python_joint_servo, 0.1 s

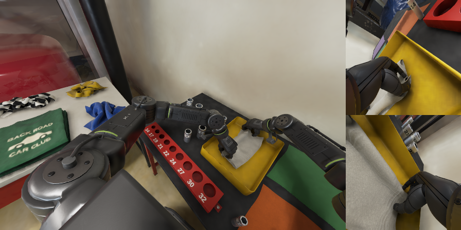R joints 79 13 -95 40 114 -43 -65, 694 -56 21, 25 -6 -97, 26 97 1, 27, tips 12 12 104, 13 66 105, 6 37 62, -9 34 55, -17 33 51. L joints 71 32 -88 93 98 -51 -57, 487 9 16, 16 -6 -99, 26 96 -1, 6, tips 13 -27 103, 14 -54 104, 5 -37 57, -8 -33 51, -17 -33 46. Torso joints 614. Base. Head 36 44. Camera 120 49 538, 58 43 -69, 59 -81 0
right.servo_j([1.376, 0.225, -1.654, 0.704, 1.993, -0.757, -1.142])
right.gripper.move(0.027)
right.move_thumb(0.012, 0.012, 0.104)
right.move_index(0.013, 0.066, 0.105)
right.move_middle(0.006, 0.037, 0.062)
right.move_ring(-0.009, 0.034, 0.055)
right.move_little(-0.017, 0.033, 0.051)
left.servo_j([1.241, 0.561, -1.531, 1.622, 1.711, -0.893, -0.998])
left.gripper.move(0.006)
left.move_thumb(0.013, -0.027, 0.103)
left.move_index(0.014, -0.054, 0.104)
left.move_middle(0.005, -0.037, 0.057)
left.move_ring(-0.008, -0.033, 0.051)
left.move_little(-0.017, -0.033, 0.046)
torso.move(0.614)
base.move(0.000, 0.000, 0.000)
head.move(0.631, 0.762)

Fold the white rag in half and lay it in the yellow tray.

right.servo_j([1.374, 0.220, -1.652, 0.695, 1.995, -0.762, -1.147])
right.gripper.move(0.028)
right.move_thumb(0.012, 0.010, 0.104)
right.move_index(0.013, 0.067, 0.105)
right.move_middle(0.006, 0.036, 0.062)
right.move_little(-0.017, 0.032, 0.051)
left.servo_j([1.243, 0.559, -1.530, 1.618, 1.713, -0.896, -1.000])
left.gripper.move(0.009)
left.move_thumb(0.012, -0.024, 0.104)
left.move_index(0.013, -0.057, 0.105)
left.move_middle(0.005, -0.037, 0.055)
left.move_ring(-0.008, -0.034, 0.050)
left.move_little(-0.017, -0.033, 0.045)
